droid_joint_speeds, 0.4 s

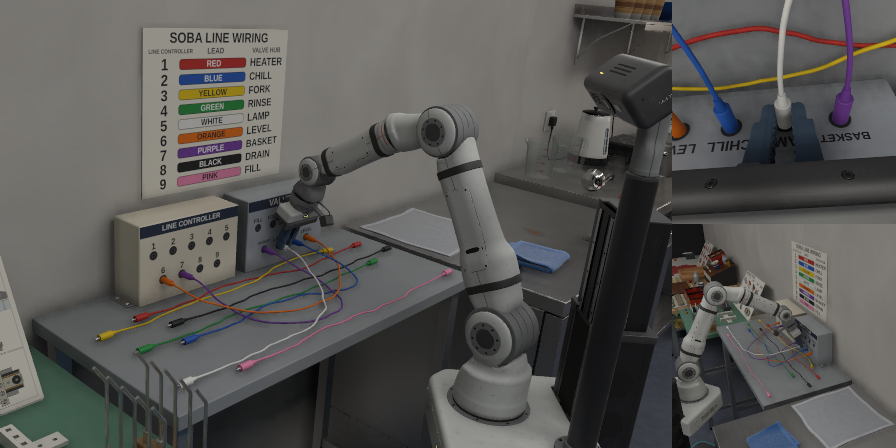R joints 43 22 100 2 35 -4, 508 -412 60, 31 -26 -92, 65 76 0, 13. Torso joints 370. Base. Camera 436 1271 681, -3 -95 -32, -100 0 9

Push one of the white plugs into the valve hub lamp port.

[0.01, -0.06, 0.03, 0.01, 0.03, -0.01, 0.79, 0.000, 0.000, 0.000, 0.000]
